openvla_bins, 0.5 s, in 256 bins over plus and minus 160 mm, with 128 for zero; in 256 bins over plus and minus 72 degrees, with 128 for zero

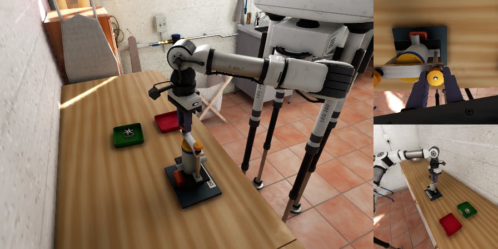R -6 4 711, 2 80 60, -55 -49 68, 24. Base. Camera 1561, -2 -80 -60

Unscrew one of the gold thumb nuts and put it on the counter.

128 126 128 126 43 65 0 128 128 128
